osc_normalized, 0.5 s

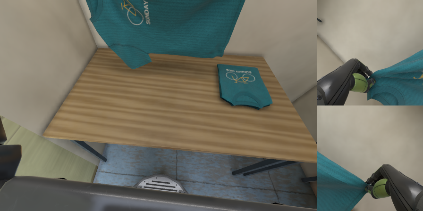R 747 -248 550, 55 -1 -83, 83 7 55, 0, tips 15 39 124, 22 52 126, 2 48 124, -12 47 122, -28 49 110. L 751 354 547, 54 1 -84, -84 1 -54, 0, tips 19 -43 123, 22 -58 127, 1 -51 125, -13 -47 121, -28 -49 109. Base. Head 6 54. Camera 98 8 627, 58 6 -82, 10 -100 0

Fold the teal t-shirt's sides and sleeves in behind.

[0.008, 0.001, 0.009, 0.001, -0.006, 0.002, 1.00, 0.000, 0.000, 0.000, 0.000, 0.000, 0.000, 0.000, 0.000, 0.000, 0.000, 0.000, 0.000, 0.000, 0.000, 0.000, 0.008, 0.001, 0.011, 0.000, -0.010, -0.001, 1.00, 0.000, 0.000, 0.000, 0.000, 0.000, 0.000, 0.000, 0.000, 0.000, 0.000, 0.000, 0.000, 0.000, 0.000, 0.000, 0.000, 0.000, 0.000, 0.000, 0.000]
